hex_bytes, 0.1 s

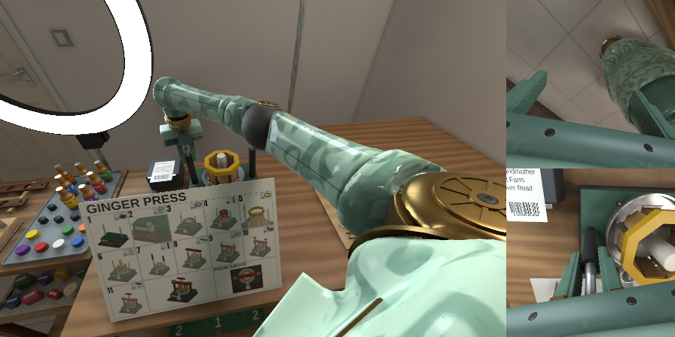R -211 421 530, 0 100 -1, 91 0 41, 21. L -310 642 -250, 1 100 0, 70 -1 71, 110. Base. Head -45 41. Camera 1424, 0 66 75, 100 0 0

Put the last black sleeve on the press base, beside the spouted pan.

8008008008008008009D8800800800800800800000800800800800800
